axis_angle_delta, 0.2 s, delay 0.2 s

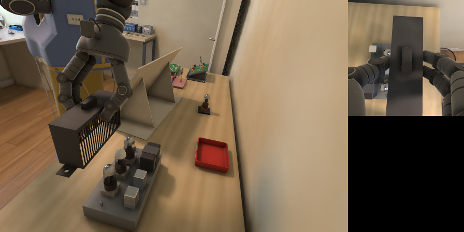R 800 -235 1033, 32 -42 -85, -80 -59 -1, 48, tips 0 -36 176, 15 35 178, -15 35 178. Camera 1163 -349 1251, -60 61 -52, 65 75 12

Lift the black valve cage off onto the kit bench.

position: -3.8 -4.2 -6.8; rotation: 0.42 -0.23 -0.88 0.4; gripper: 3.4; thumb: 0.0 1.9 -0.5; index: 0.0 -1.4 -0.4; middle: 0.0 -1.6 -0.3
